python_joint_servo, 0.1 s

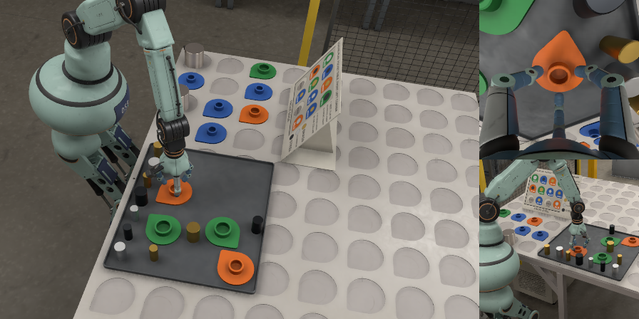R joints 40 40 112 13 22 -164, 325 -301 47, 0 0 -100, -37 93 0, 56, tips 0 -36 147, 31 18 147, -31 18 146. Torso joints 278. Base. Camera 596 -1283 1292, -5 67 -74, 98 16 7
arm.servo_j([0.699, 0.706, 1.952, 0.225, 0.387, -2.855])
arm.gripper.move(0.056)
arm.move_thumb(0.000, -0.036, 0.147)
arm.move_index(0.031, 0.018, 0.147)
arm.move_middle(-0.031, 0.018, 0.146)
torso.move(0.278)
base.move(0.000, 0.000, 0.000)

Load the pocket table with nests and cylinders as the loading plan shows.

arm.servo_j([0.697, 0.736, 1.946, 0.239, 0.362, -2.868])
arm.move_thumb(0.000, -0.035, 0.147)
